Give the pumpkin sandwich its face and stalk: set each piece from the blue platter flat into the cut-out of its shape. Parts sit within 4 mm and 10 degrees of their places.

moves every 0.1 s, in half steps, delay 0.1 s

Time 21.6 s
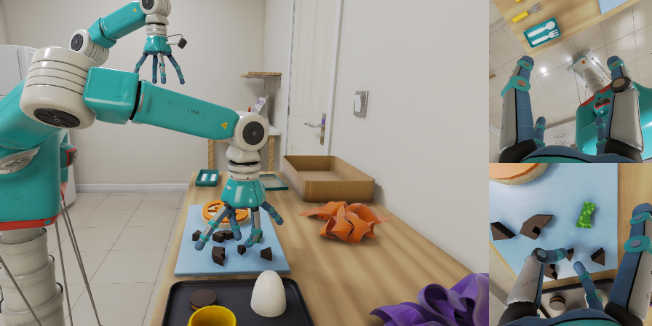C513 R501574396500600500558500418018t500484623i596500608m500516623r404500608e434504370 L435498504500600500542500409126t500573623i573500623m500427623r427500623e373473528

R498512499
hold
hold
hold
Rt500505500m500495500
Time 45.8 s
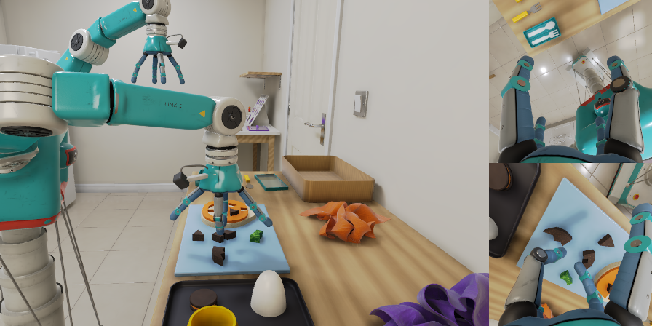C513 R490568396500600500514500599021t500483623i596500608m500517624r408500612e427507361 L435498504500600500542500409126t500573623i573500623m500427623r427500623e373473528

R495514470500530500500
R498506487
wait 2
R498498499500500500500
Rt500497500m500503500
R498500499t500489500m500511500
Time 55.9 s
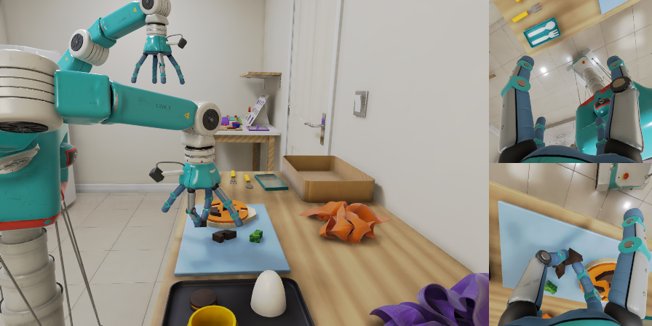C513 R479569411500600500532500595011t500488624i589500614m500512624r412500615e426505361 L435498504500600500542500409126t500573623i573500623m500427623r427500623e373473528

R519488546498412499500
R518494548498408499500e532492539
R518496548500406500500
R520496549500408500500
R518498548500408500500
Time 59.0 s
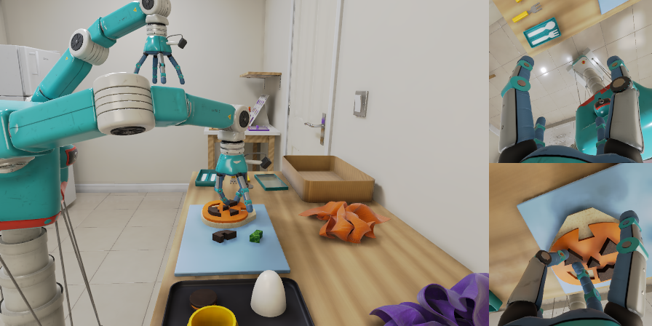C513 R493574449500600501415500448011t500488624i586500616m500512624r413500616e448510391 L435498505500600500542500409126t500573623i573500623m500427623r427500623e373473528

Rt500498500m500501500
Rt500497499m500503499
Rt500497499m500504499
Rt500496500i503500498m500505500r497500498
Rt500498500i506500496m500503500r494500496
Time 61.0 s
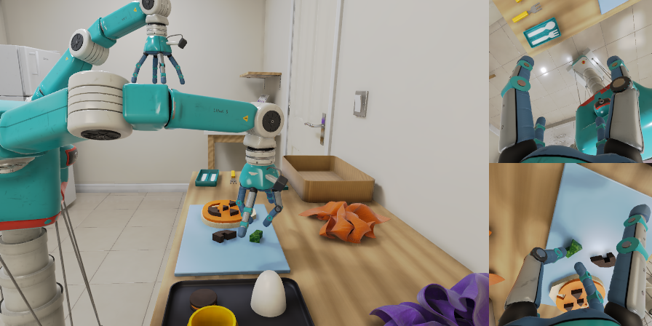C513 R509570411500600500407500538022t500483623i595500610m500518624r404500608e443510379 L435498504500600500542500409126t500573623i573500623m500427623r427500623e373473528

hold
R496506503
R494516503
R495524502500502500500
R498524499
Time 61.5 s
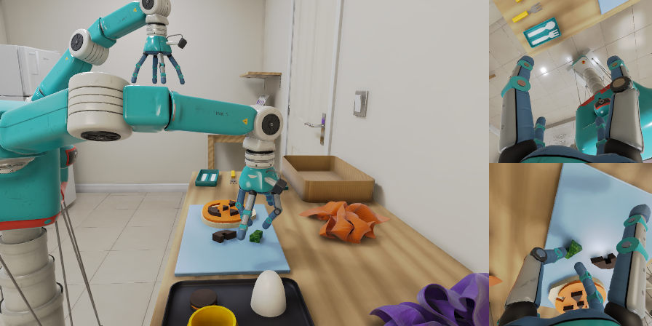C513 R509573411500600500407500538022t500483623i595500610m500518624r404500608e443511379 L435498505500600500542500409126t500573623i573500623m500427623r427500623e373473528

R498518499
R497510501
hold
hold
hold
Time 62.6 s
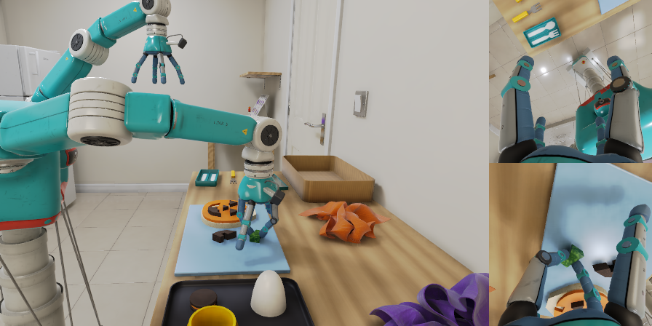C513 R509577411499600500408500538010t500488624i595500610m500512624r404500608e444513379 L435498505500600500542500409126t500573623i573500623m500427623r427500623e373473528

Rt500504497i499500500m500493496r502500502
Ri498500501r503500503
R498494499t500506498i498500502m500493497r504500503
R498486499r505500504
R498470508501508498500i501500499r505500504
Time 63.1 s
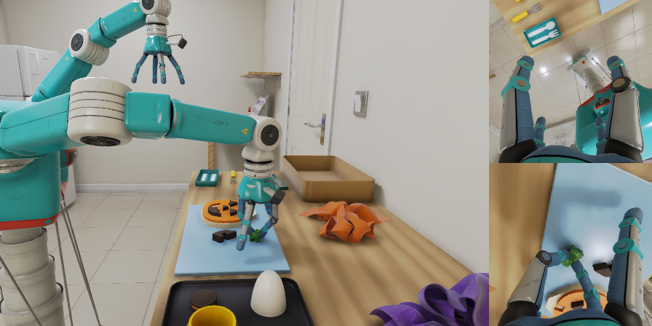C513 R508577411499600500408499539008t500489624i591500614m500511624r408500611e444513379 L435498505500600500542500409126t500573623i573500623m500427623r427500623e373473528

R495452522501526498500
R492450541500546500500m500492496r504500503e502472522
R491464561500566500500i498500501
R490480571500580500500i497500502
R489492573502584501500i496500503
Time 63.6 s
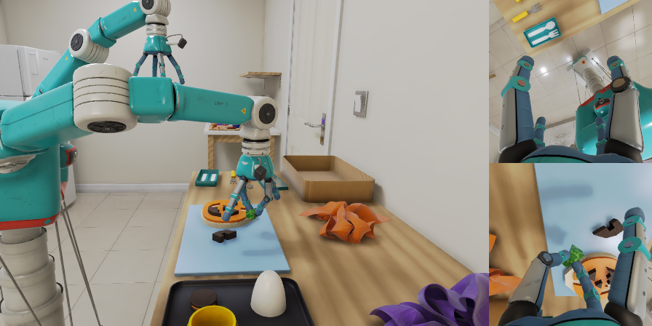C513 R507567421500600500430500572008t500490624i590500614m500511624r413500615e444508382 L435498505500600500542500409126t500573623i573500623m500427623r427500623e373473528

R489496573502584501500
R489498573502584501500e510488541
R489502564500572500500
R492506545500552500500
R494506524502532501500
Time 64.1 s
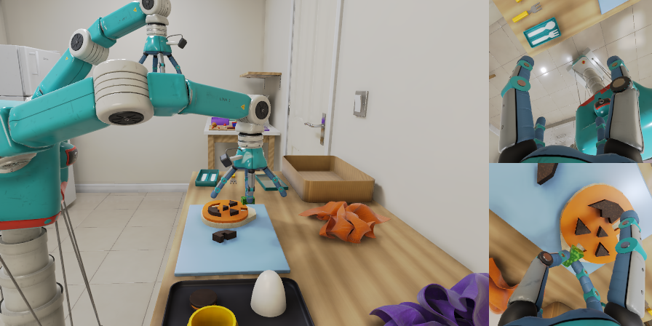C513 R504568440500600500495500600008t500490624i587500616m500511624r413500616e447505393 L435498505500600500542500409126t500573623i573500623m500427623r427500623e373473528

R496502507
hold
hold
hold
R499506497500502500500
R499512497500504500500
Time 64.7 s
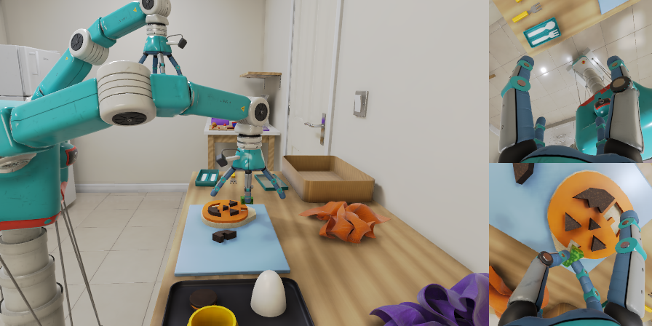C513 R504568442499600501504499600008t500490624i587500616m500511624r413500616e448506395 L435498505500600500542500409126t500573623i573500623m500427623r427500623e373473528

R501512498
R500510500
R498510499
R497510501
R498506499
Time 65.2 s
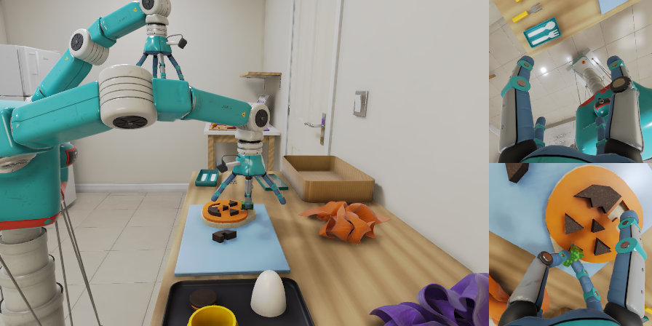C513 R504572442499600501506499600008t500490624i587500616m500511624r413500616e449508395 L435498505500600500542500409126t500573623i573500623m500427623r427500623e373473528

R498502499
hold
hold
hold
Rt500503499m500496499
Rt500499500m500499500
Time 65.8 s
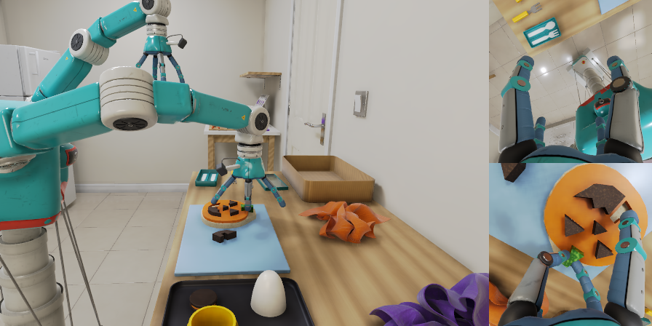C513 R504574442499600501506499600008t500490624i587500616m500511624r413500616e449508395 L435498505500600500542500409126t500573623i573500623m500427623r427500623e373473528

Rt500498500m500501500
Rt500497499m500503499
Rt500497499m500504499
Rt500496500i503500498m500505500r497500498
Rt500498500i506500496m500503500r494500496
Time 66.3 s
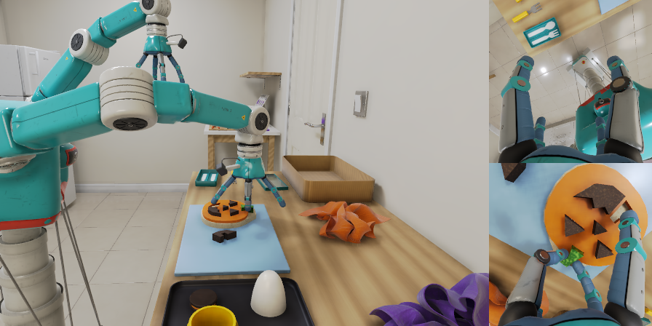C513 R504574442499600501506499600015t500486623i587500616m500514624r413500616e449508395 L435498505500600500542500409126t500573623i573500623m500427623r427500623e373473528

Ri507500495m500501500r493500495
R498490499i506500495r494500495
R497480501
R494470490500494500500r498500498
R487466468498482499500r497500497
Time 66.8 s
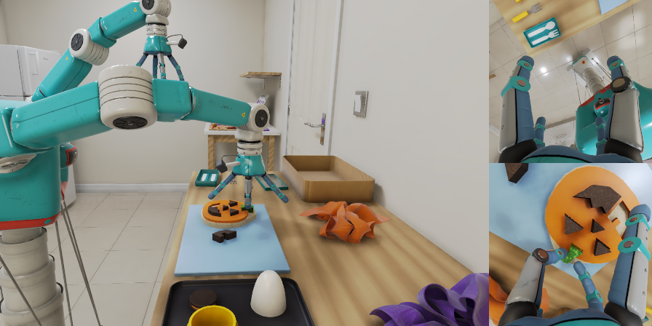C513 R504571442499600501506499600018t500484624i595500610m500516624r406500611e449508395 L435498505500600500542500409126t500573623i573500623m500427623r427500623e373473528

R479470441498464499500i501500499e475482449
R470480419500448500500e465488428
R465490407500440500500e458496417
R462500404498438499500e453502417
R468510415498446499500e458504433
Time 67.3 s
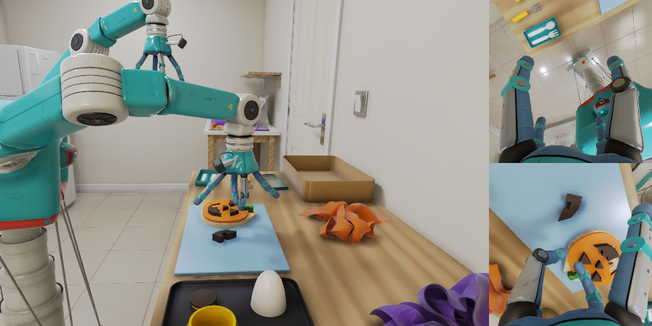C513 R497566423500600500464500593018t500484624i596500609m500516624r406500611e441504380 L435498504500600500542500409126t500573623i573500623m500427623r427500623e373473528

R477518441500460500500e470510453
R486518466500476500500
hold
R499500497500498500500
hold
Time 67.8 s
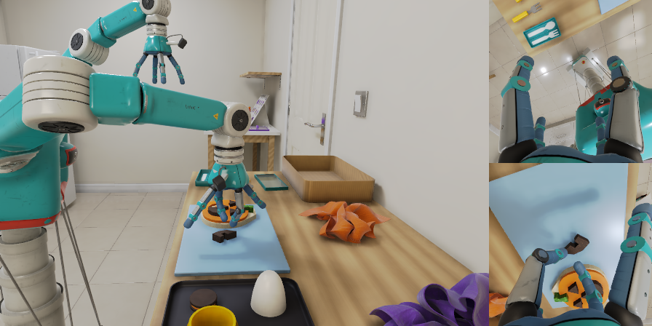C513 R493570411500600500441500581018t500484624i596500609m500516624r406500611e434506368 L435498504500600500542500409126t500573623i573500623m500427623r427500623e373473528

hold
R496506500500500500500t500495499m500505499
R492516498
R495524497t500496500
R498524499
R497518501
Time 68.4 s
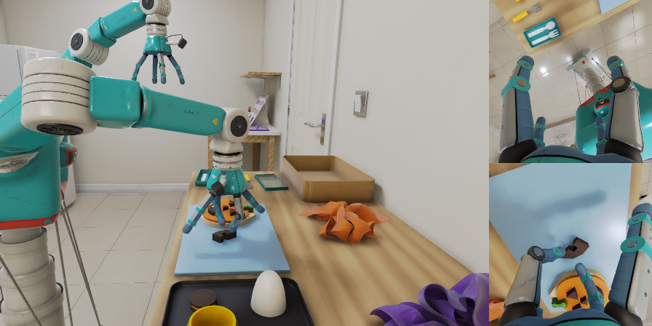C513 R493574411500600500441500581027t500480623i596500609m500520623r406500611e434507368 L435498504500600500542500409126t500573623i573500623m500427623r427500623e373473528

R498510499
hold
hold
hold
Rt500505500m500496500r498500498
hold
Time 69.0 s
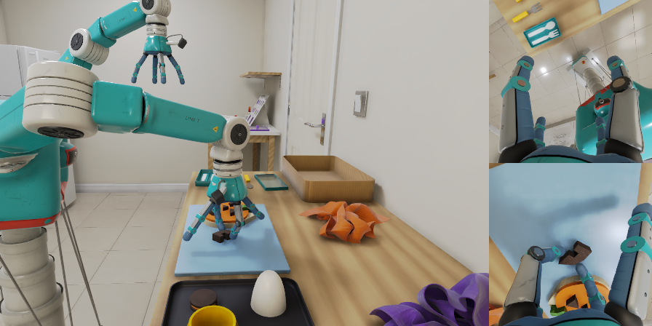C513 R493577411500600500441500581028t500480623i596500609m500521623r406500611e435508368 L435498505500600500542500409126t500573623i573500623m500427623r427500623e373473528

Rt500505500m500496500
Rt500505500m500496500
Rt500505500m500496500r497500497
Rt500505500m500495500
Rt500503498m500496498
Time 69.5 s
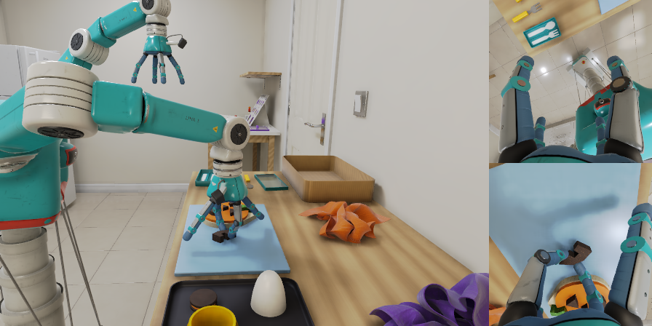C513 R493577411500600500441500581016t500487624i596500609m500516623r407500611e435508368 L435498504500600500542500409126t500573623i573500623m500427623r427500623e373473528

Rt500503497i497500503m500495497r499500499
R497494501i495500504r501500500
R497486501r501500501
R495472513500492500500t500503499
R490454536500478500500i496500503r499500499
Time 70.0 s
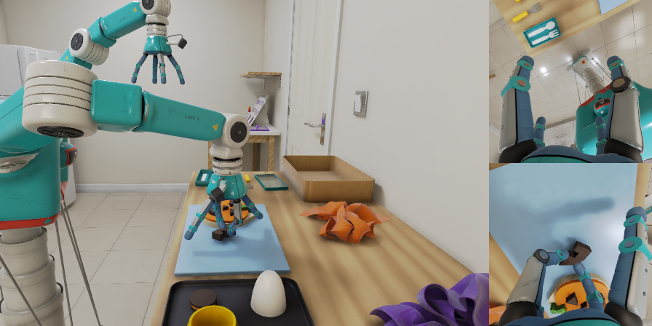C513 R493575411500600500441500581015t500487623i591500612m500515623r410500614e435508368 L435498504500600500542500409126t500573623i573500623m500427623r427500623e373473528

R483452568500460500500
R474466597500444500500i496500503e522482541
R469482615500436500500r502500501e529482556
R467490618500434500500
R471498602500442500500r504500502
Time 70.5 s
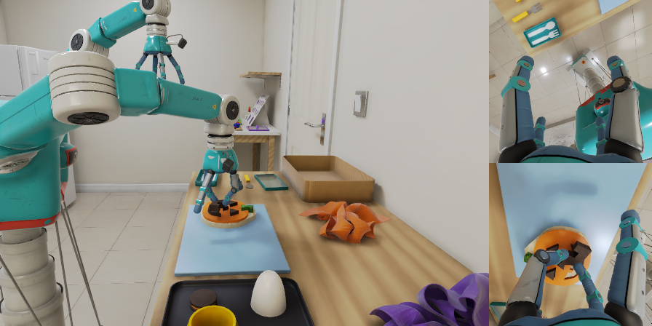C513 R486567434500600500411500546015t500487623i587500616m500515623r410500614e439504376 L435498505500600500542500409126t500573623i573500623m500427623r427500623e373473528

R480506573500458500500
R488506541501476498500
R494502515
R496498503
hold
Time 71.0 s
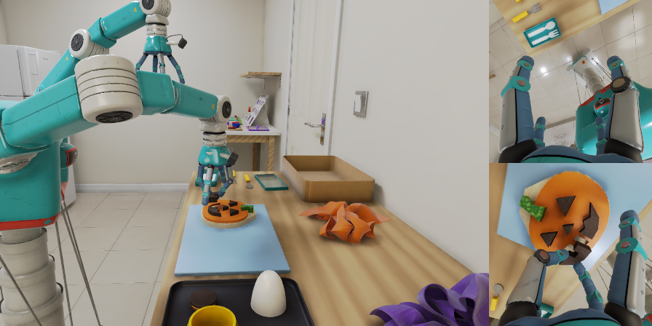C513 R483568448501600500402501520015t500487623i587500616m500515623r414500615e444504386 L435498504500600500542500409126t500573623i573500623m500427623r427500623e373473528

hold
R499506497500506500500
R500514496500510500500
R500514496
R499510497
R498510499
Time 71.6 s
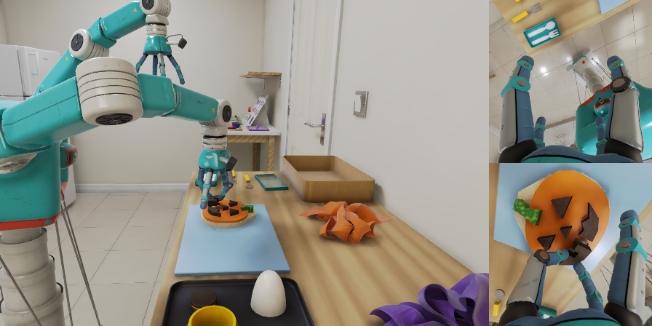C513 R483571448501600500403501524015t500487623i587500616m500515623r414500615e445505386 L435498504500600500542500409126t500573623i573500623m500427623r427500623e373473528

R498508499
R498506499
R498504499
hold
hold
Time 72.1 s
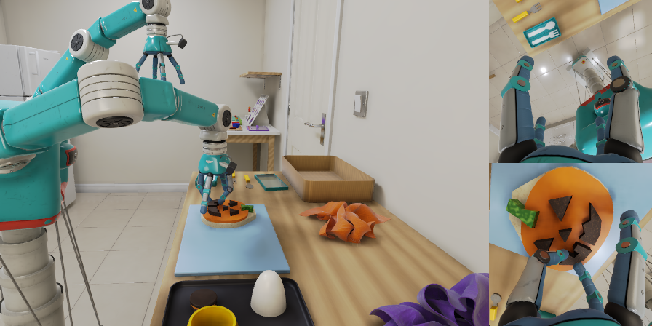C513 R483574448501600500403501524015t500487623i587500616m500515623r414500615e445506386 L435498505500600500542500409126t500573623i573500623m500427623r427500623e373473528

hold
Rt500502499m500498499
Rt500499500m500499500
Rt500498500m500501500
Rt500497500m500503500
hold
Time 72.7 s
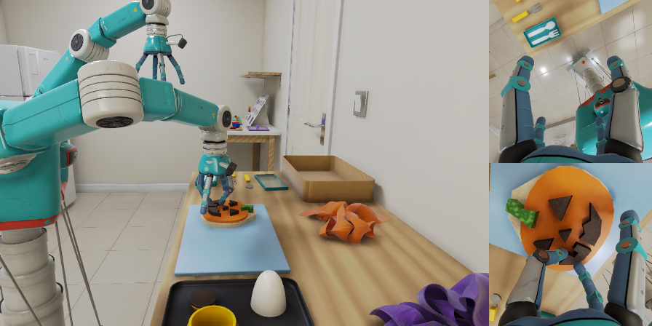C513 R483574448501600500403501524018t500485623i587500616m500516623r414500615e445506386 L435498505500600500542500409126t500573623i573500623m500427623r427500623e373473528

Rt500497500i501500499r499500499
Ri505500496r495500497
Ri507500495
R500490500i507500495r495500497
R500480500i505500496r495500496
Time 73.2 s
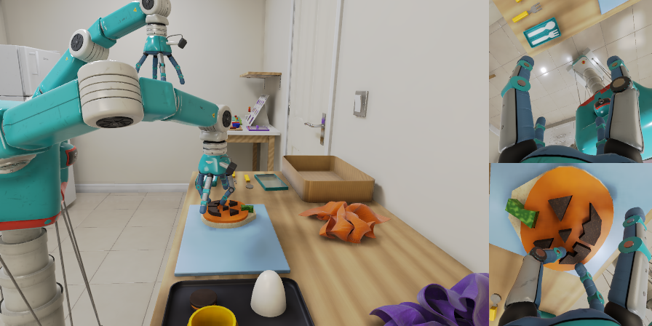C513 R483574448501600500403501524023t500482623i592500612m500519623r409500613e445506386 L435498505500600500542500409126t500573623i573500623m500427623r427500623e373473528

R494458499r496500496e492480498
R488432496r497500497e485468494
R474412493i501500499r498500498
R459404488500502500500r499500500
R445404485
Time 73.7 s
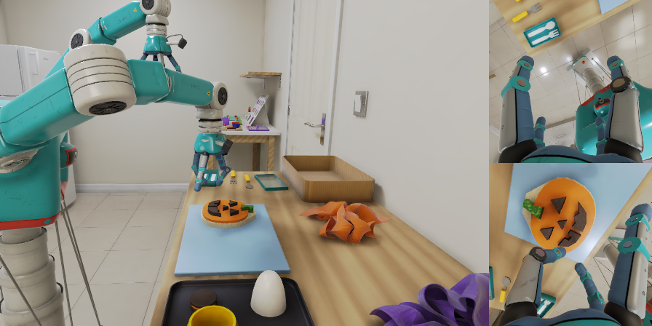C513 R479558447501600500403501524023t500482623i595500609m500519623r405500609e442500384 L435498505500600500542500409126t500573623i573500623m500427623r427500623e373473528

R439410482r499500500
R445424485
R461444489e479480484
R479466493
hold
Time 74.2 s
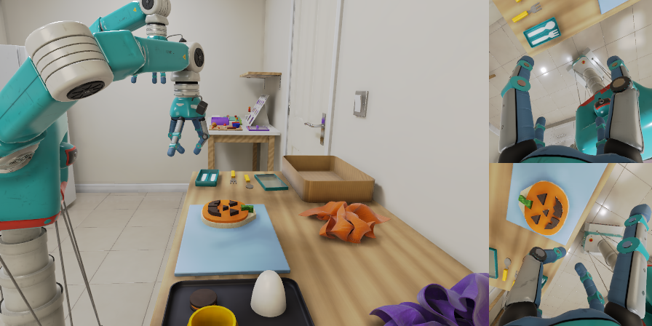C513 R466538443501600500403501525023t500482623i595500610m500519623r404500609e434494377 L435498504500600500542500409126t500573623i573500623m500427623r427500623e373473528

hold
hold
hold
hold
hold
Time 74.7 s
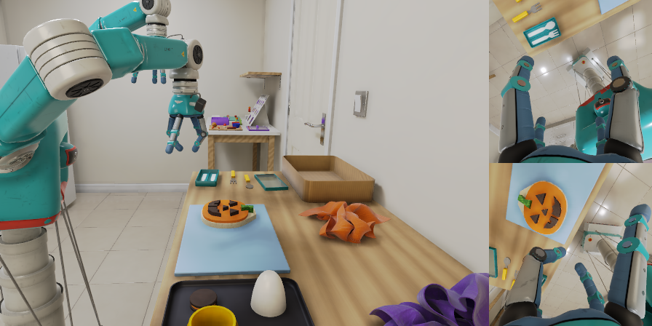C513 R466538443501600500403501525023t500482623i595500610m500519623r405500609e434493377 L435498505500600500542500409126t500573623i573500623m500427623r427500623e373473528

R497498501
hold
hold
hold
hold
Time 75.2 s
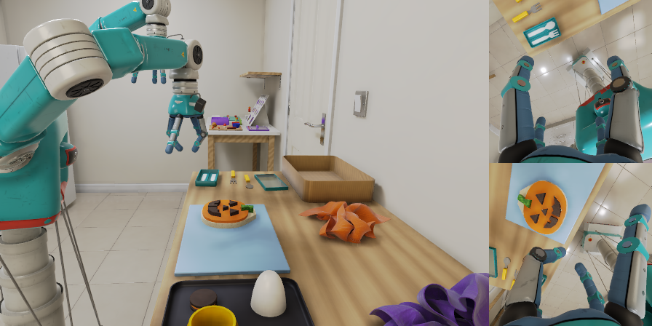C513 R466538443501600500403501525023t500482623i595500610m500519623r405500609e434493377 L435498505500600500542500409126t500573623i573500623m500427623r427500623e373473528

done
